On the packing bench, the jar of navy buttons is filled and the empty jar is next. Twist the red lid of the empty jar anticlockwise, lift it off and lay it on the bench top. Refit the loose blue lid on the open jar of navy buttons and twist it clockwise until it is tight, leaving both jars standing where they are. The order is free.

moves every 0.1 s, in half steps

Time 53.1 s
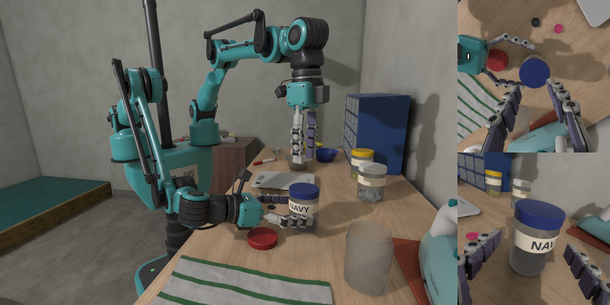C514 R534572384595520526526500403100e436489427 L541536386500600500572500569053e495465484

R402464476 L499494504500500500535
R421468480 L499496502
R443476487 L500498502
R470486495
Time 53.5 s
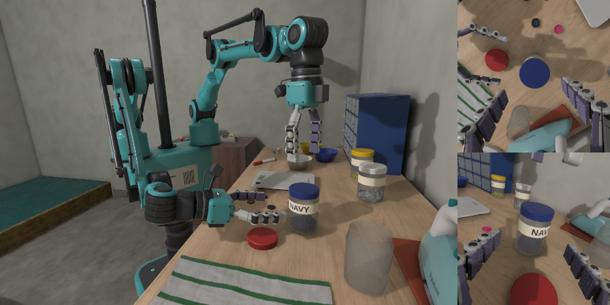C514 R519567380595520526526500403100e428483425 L541536386500600500572500569088e495465483

hold
hold
hold
hold
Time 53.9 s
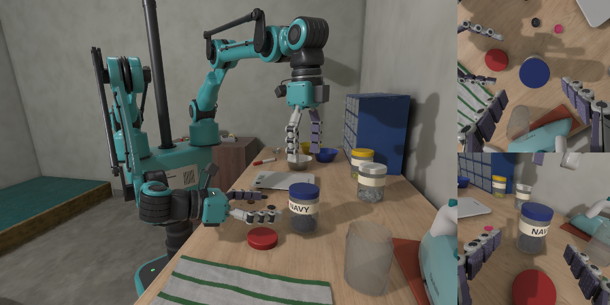C514 R518566380595520526526500404100e427483425 L541536386500600500572500569088e495465483

hold
R500498502
hold
hold
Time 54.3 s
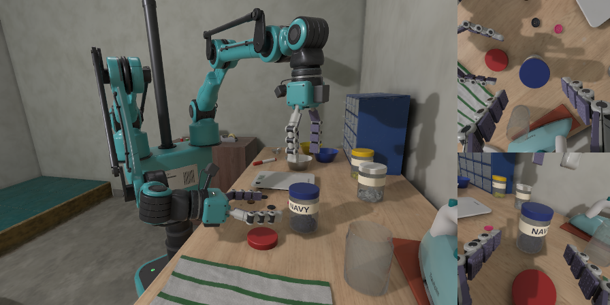C514 R518566380595520526526500404100e427483425 L541536386500600500572500569088e495465483

hold
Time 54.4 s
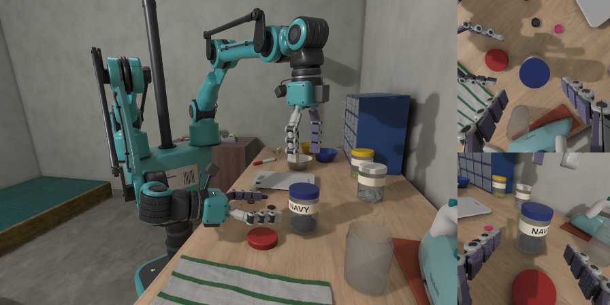C514 R518566380595520526526500404100e427483425 L541536386500600500572500569088e495465483

R500496502
done
